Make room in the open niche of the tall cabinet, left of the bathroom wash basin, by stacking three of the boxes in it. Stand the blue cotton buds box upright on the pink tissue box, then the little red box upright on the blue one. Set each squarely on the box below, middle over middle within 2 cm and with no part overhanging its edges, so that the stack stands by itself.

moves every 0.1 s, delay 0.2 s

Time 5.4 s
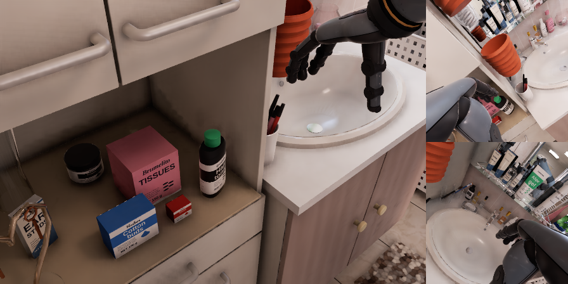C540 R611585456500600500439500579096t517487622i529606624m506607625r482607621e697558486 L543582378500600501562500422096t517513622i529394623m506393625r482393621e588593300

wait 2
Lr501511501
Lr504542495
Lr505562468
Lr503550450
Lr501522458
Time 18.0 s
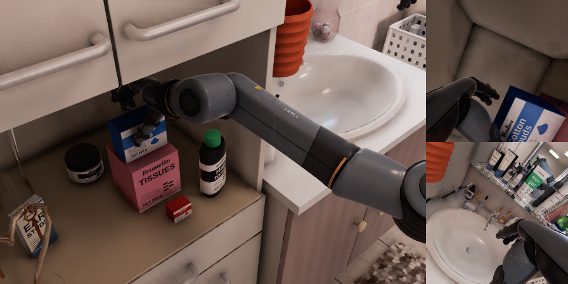C540 R611586456500600500439500579096t517487622i529606624m506607625r482607621e697558486 L457620414438577514536545418086t516505624i528402625m506402625r487460566e569602338

L524500464505502498500
L526502462504501497500
L523503466504501497500
L519503473503501497500
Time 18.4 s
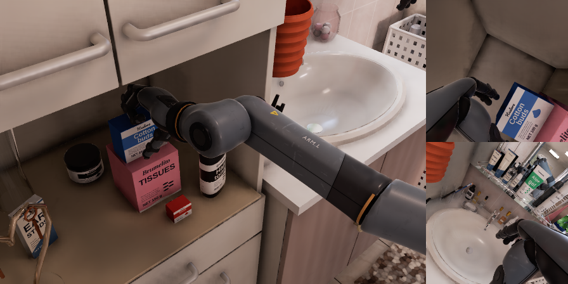C540 R611585456500600500439500579096t517487622i529606624m506607625r482607621e697558486 L466620399440576524535552422086t516505624i528402625m506402625r487460566e576599318

L514503481501501498500e513486478
L509502488501501499500
L504501494
L501500498500500499500
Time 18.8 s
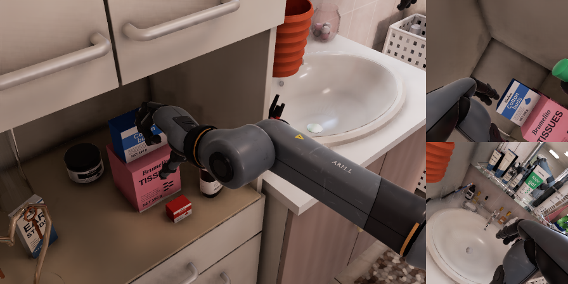C540 R611585456500600500439500579096t517487622i529606624m506607625r482607621e697558486 L472620390442577527535554423086t516505624i528402625m506402625r487460566e581595309

hold
hold
hold
L501501499500499499500
L501504499501499497500
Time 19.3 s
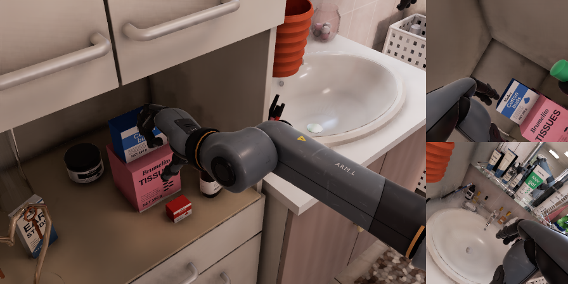C540 R611586456500600500439500579096t517487622i529606624m506607625r482607621e697558486 L472621389442577527536554424086t516505624i528402625m506402625r487460566e582594307

L502507499502498496500
L502509498503496494500
L503511497503495492500e501503499
L503513497504494491500e502505499
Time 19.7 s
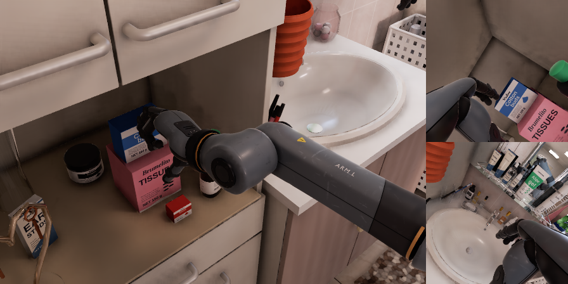C540 R611586456500600500439500579096t517487622i529606624m506607625r482607621e697557486 L473623388446579527540553426086t516505624i528402625m506402625r487460566e582595307

L504515497505493490500e502507499
L504517497506491488500e503508499
L504518496507490487500e503508499
L505519496508489487500e503509499
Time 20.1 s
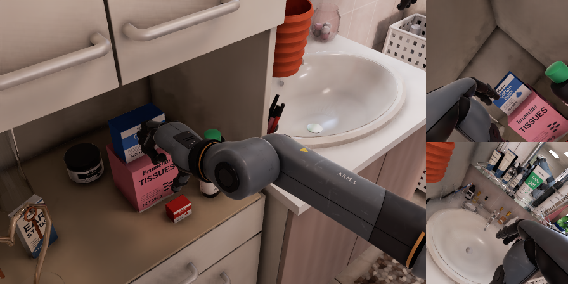C540 R611586456500600500439500579096t517487622i529606624m506607625r482607621e697558486 L475629387455585528555551434086t516505624i528402625m506402625r487460566e583598307

L505520495509487487500e505512498
L505520496510485487500e504512499
L505519496510484487500e504510499
L505519496511483488500e505512499
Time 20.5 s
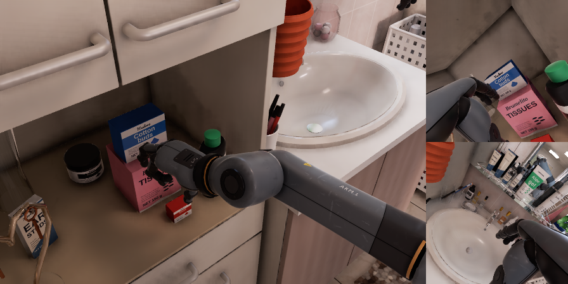C540 R611586456500600500439500579096t517487622i529606624m506607625r482607621e697558486 L477637385466589531573546449086t516505624i528402625m506402625r487460566e584601306

L505519496512482489500e505512499
L505518496513482490500e505512499
L505516497514482491500e506512499
L504515497515481492500e506512499
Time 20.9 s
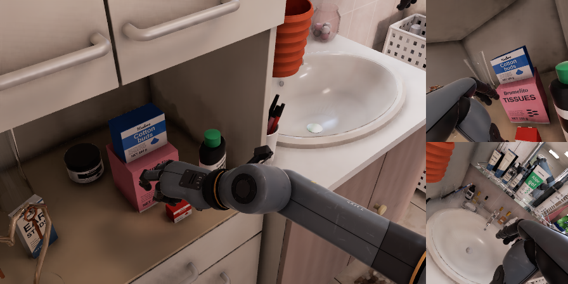C540 R611586456500600500439500579096t517487622i529606624m506607625r482607621e697557486 L480646384475588539592535481086t516505624i528402625m506402625r487460566e587607305

L504513498515481493500e507512499
L504511498515483495500e506511499
L505510499516484497500e506510499
L505509499516484497500e506510500
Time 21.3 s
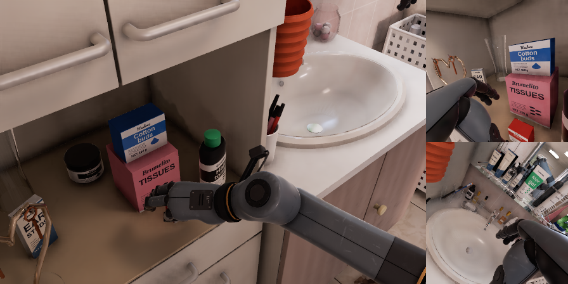C540 R611586456501600500439500579096t517487622i529606624m506607625r482607621e697558486 L481652383473583549596525511086t516505624i528402625m506402625r487460566e588611305

L504506499515485498500e506510500
L504505499514486499500e505509500
L505505500514488500500e505508500
L505503500513490501500e505507500
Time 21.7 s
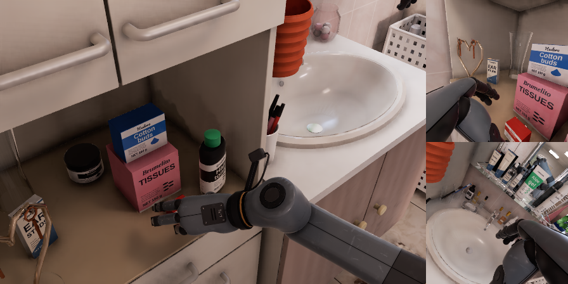C540 R611586456500600500439500579096t517487622i529606624m506607625r482607621e697558486 L483655383462570560590514541086t516505624i528402625m506402625r487460566e592617305

L504502500512491501500e505507500
L504501500511492501500e504506500
L504501501509494501500e503504500
L503501501507496501500e502503500
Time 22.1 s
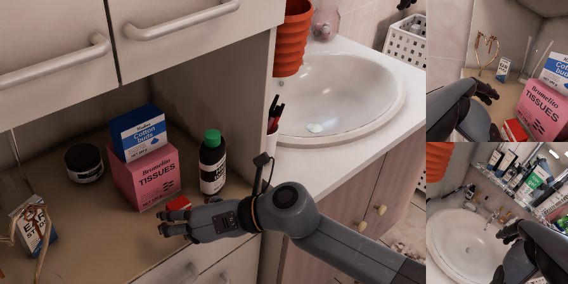C540 R611586456500600500439500579096t517487622i529606624m506607625r482607621e697558486 L485656383452557566583505556086t516505624i528402625m506402625r487460566e594619305

L502500500505497501500
L501500500503498500500
L501500500e500499500
Le499498500
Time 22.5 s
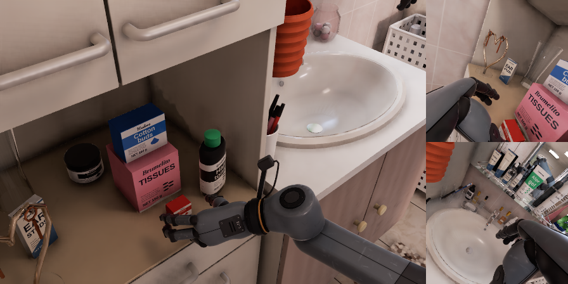C540 R611586456500600500439500579096t517487622i529606624m506607625r482607621e697558486 L486656384447551568579500561086t516505624i528402625m506402625r487460566e595621305

hold
hold
L498503503i500499500
L496508507t500494500i500505500m500506500e500514511
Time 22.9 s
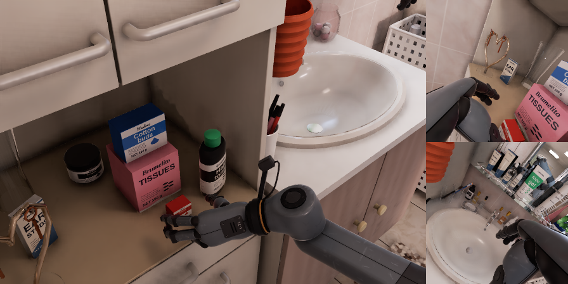C540 R611586456500600500439500579096t517487622i529606624m506607625r482607621e697557486 L486656384447550568579500562086t516505624i528402625m506402625r487460566e595621305

L493514510500499501500t500489500i499510500m500511500e502523519
L491517514i499509499m500511499e502527525
L491516515t500498499i500502499m500505499e501524527
L491512513t500498500i500503500m500502500e501520525
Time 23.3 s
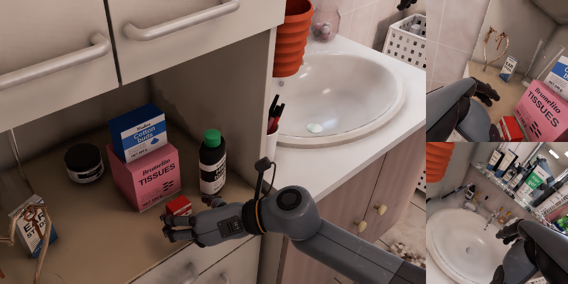C540 R611585456500600500439500579096t517487622i529606624m506607625r482607621e697557486 L484660387446550568578500562070t517497624i528410625m506410625r487460566e595629312

L492507510i500502500m500502500e500514520
L495504506t501493500i500504500m500504500r500500499e500509513
Lt500501500i500500499m500501500r500500501e501504506
L500500501t500496500i500503500m500502500r500500499
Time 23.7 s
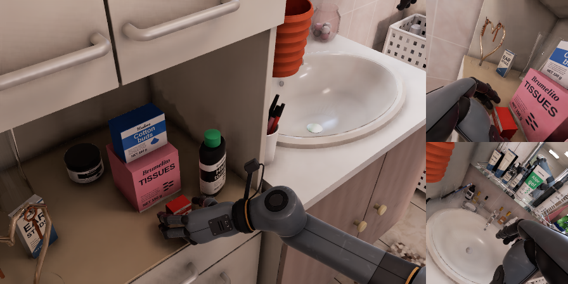C540 R611586456500600500439500579096t517487622i529606624m506607625r482607621e697558486 L480665393446550568579501562064t517494624i527413625m506414624r487460566e595635320

L500500500t500501499i500499500m500498500r500500501
hold
Lt500502500i500499500
hold
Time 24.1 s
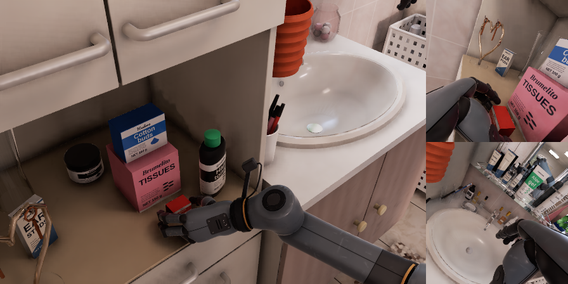C540 R611585456500600500439500579096t517487622i529606624m506607625r482607621e697557486 L480665394446550568579501562059t517491624i527415624m506416624r487460566e595636322

Lt500493500i499507500m500506500
L500499501t500487500i499512500m500512500
Lt500488500i499512500m500512500
Lt500500501i500501500m500501500
Lt500497500i500501500m500499500r500500499
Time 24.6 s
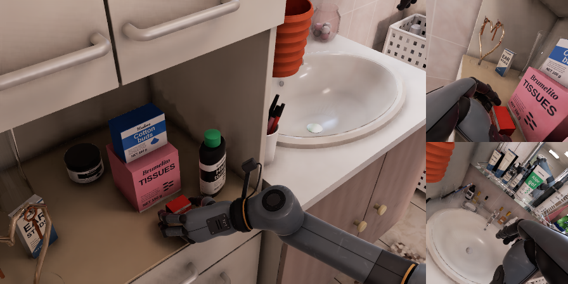C540 R611586456500600500439500579096t517487622i529606624m506607625r482607621e697557486 L480665394446550568579501562049t517486623i527420625m506420624r487460567e595636322

Lt501492498i500502499m500501499r500500497
Lt501489498i500506499m500505499
Lr500500497
L500496500i499507499m500506499r500500497
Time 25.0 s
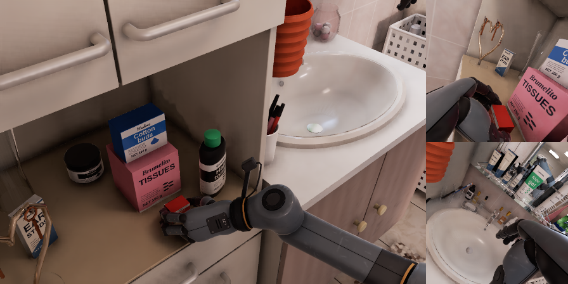C540 R611586456500600500439500579096t517487622i529606624m506607625r482607621e697557486 L480665394446550568579501562041t517481623i526423624m506423624r487460565e595636322

L500489500t500491499r500500497
L500480499r500500497
L500470500i500506500r500500497
L499462500e490483488
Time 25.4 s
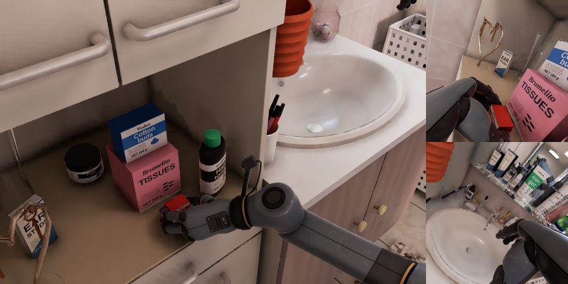C540 R611586456500600500439500579096t517487622i529606624m506607625r482607621e697557486 L480662394446550568578501562040t517482623i526425624m506425624r487460561e595634320

L499457500t501490499r500499497e488479488
L498455501500499499500e488479491
L496453503e487480495
L494454506500500500500m500504499r500499499e486481499
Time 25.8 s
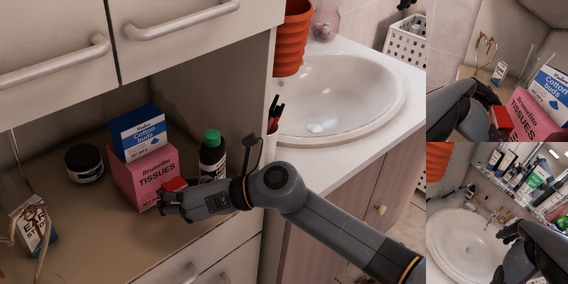C540 R611586456501600500439500579096t517487622i529606624m506607625r482607621e697558486 L479648393446550568578501562040t516482623i526425625m506425624r487459558e591628316

L492455508e485480503
L491457508e485481506
L492461508e486484508
L493469507500499500500e488487508
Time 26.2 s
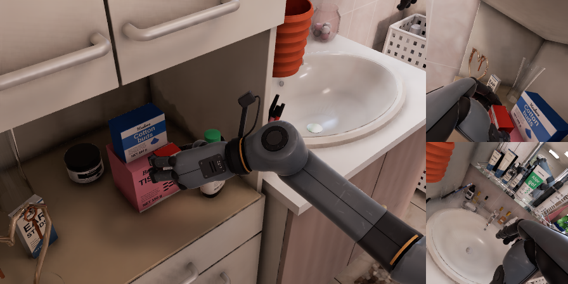C540 R611585456500600500439500579096t517487622i529606624m506607625r482607621e697557486 L476625396445550567578500563040t516482624i526425625m506425624r487458557e584618317

L495478505e491490506
L497487503
L498494501
hold
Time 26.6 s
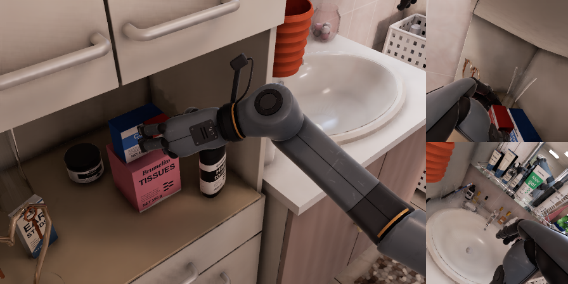C540 R611586456500600500439500579096t517487622i529606624m506607625r482607621e697558486 L473613398445550567577500564040t516482624i526425625m506425624r486458556e580613319

hold
hold
L496500506
L490501512501501501500
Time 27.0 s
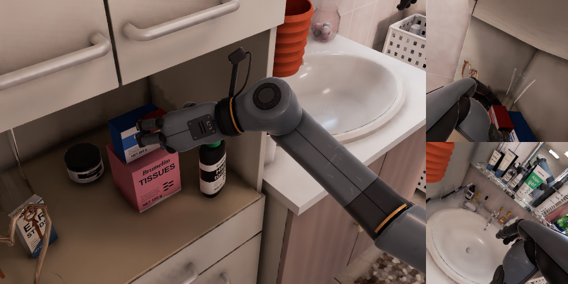C540 R611586456500600500439500579096t517487622i529606624m506607625r482607621e697558486 L472613398445550567577500564040t516482624i526425625m506425624r486458556e579613320

L483502518502502501500t502490498r500499500
L479502522502502501500
L479502522502501502500
L483502519502501502500e492499524
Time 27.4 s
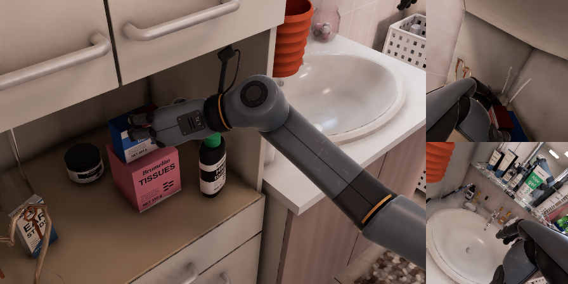C540 R611586456500600500439500579096t517487622i529606624m506607625r482607621e697558486 L466613406446548569579500562040t517482623i526425625m506425624r486457556e576614329

L488501514
L493499508
L497500504
hold
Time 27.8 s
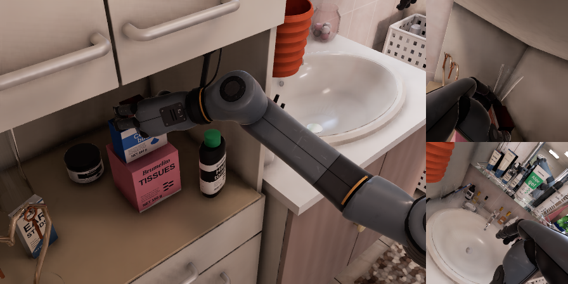C540 R611586456500600500439500579096t517487622i529606624m506607625r482607621e697558486 L460614413446546571579500561040t517482623i526425625m506425624r486457556e573614337

L500500500
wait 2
L500501499500501500500
L499503499
L499505499
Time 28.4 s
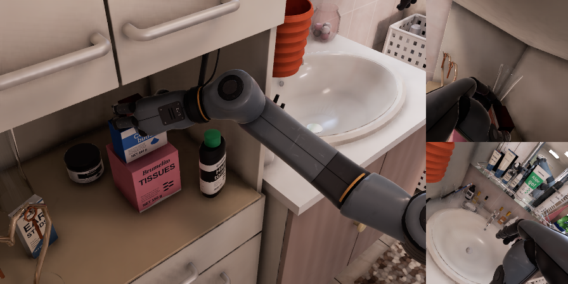C540 R611586456500600500439500579096t517487622i529606624m506607625r482607621e697558486 L460614414446546571580500560040t517482623i526425625m506425624r486457556e573614338

L500505500
L500505500
L500500500
L500499500
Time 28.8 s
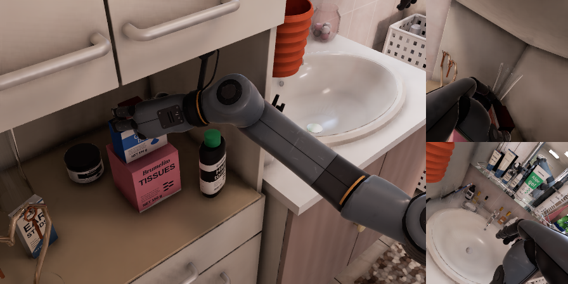C540 R611585456500600500439500579096t517487622i529606624m506607625r482607621e697558486 L460615413447546571580500560040t517482623i526425625m506425624r486457556e573614338

hold
hold
hold
hold
Lt501491499
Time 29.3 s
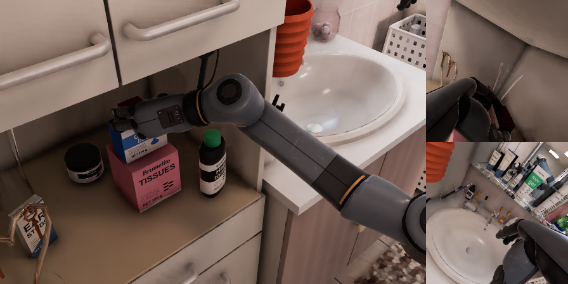C540 R611585456500600500439500579096t517487622i529606624m506607625r482607621e697558486 L460615413447546571580500560040t517482623i526425625m506425624r486457556e573614338

Lt500496500i500503500m500502500
Lt500501500i500499500m500499500
hold
Lt500501500i500498500m500498500
Lt500502500i500498500m500498500
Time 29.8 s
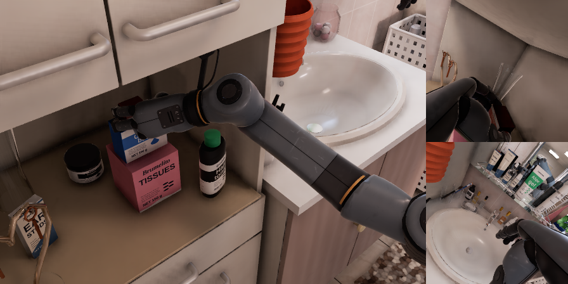C540 R611586456500600500439500579096t517487622i529606624m506607625r482607621e697558486 L460615413447546571580500560043t517484623i526424625m506424624r486457556e573614338

Lt500503500i500496500m500497500
Lt500508500i501491500m500491500r500502504
Lt500509500i501490500m500491500r500501505
Lm500493500r500501505
Lr500501505
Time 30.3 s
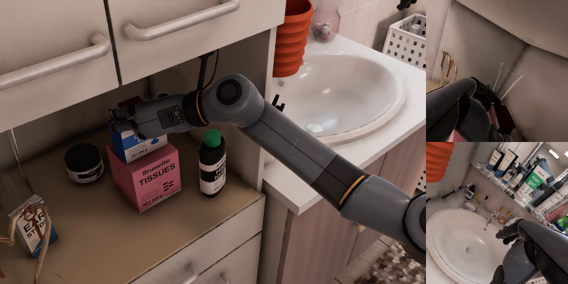C540 R611586456500600500439500579096t517487622i529606624m506607625r482607621e697558486 L460615413447546571580500560059t517491624i527415625m506415624r487458560e573614338

Lr500501505
Lt500501500r500501504
L504499495
L510498489
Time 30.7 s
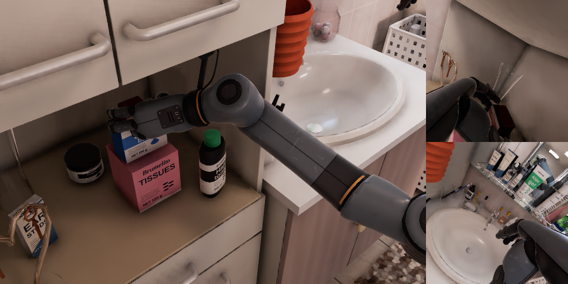C540 R611586456500600500439500579096t517487622i529606624m506607625r482607621e697558486 L460615413447546571580500560065t517494623i527412625m506412624r487459565e573614338

L516497480
L522497471
L525502466e518499457
L526508464500501500500
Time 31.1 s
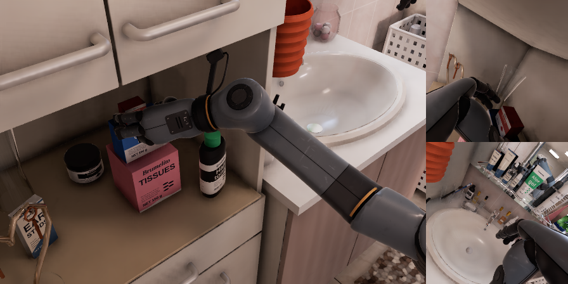C540 R611586456501600500439500579096t517487622i529606624m506607625r482607621e697558486 L466615405446546571580500560066t517495623i527412625m506412624r487460567e577615327

L525513463
L524516463e528505464
L522516466e528505469
L519514470e526505475
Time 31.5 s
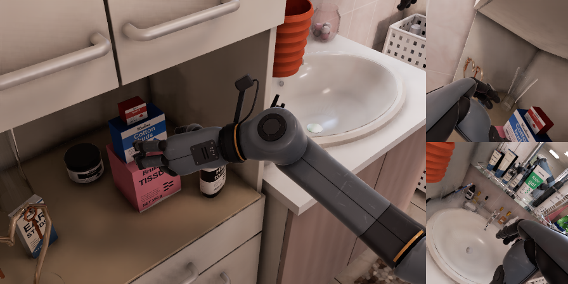C540 R611586456500600500439500579096t517487622i529606624m506607625r482607621e697558486 L477620388447546571580500560066t517495623i527412625m506412624r487460567e588616309

L514511477e520504482
L509507486
L505504493499500500500
hold
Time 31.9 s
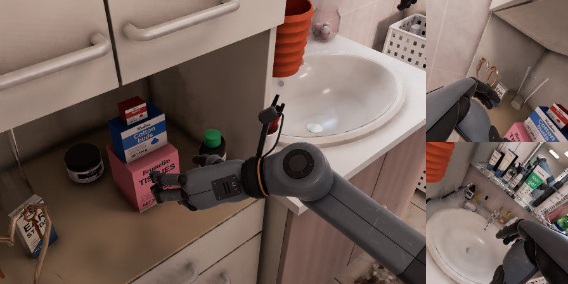C540 R611586456500600500439500579096t517487622i529606624m506607625r482607621e697558486 L483625377447546571580500560066t517495623i527412625m506412624r487460567e597618301

L500500499
hold
hold
hold
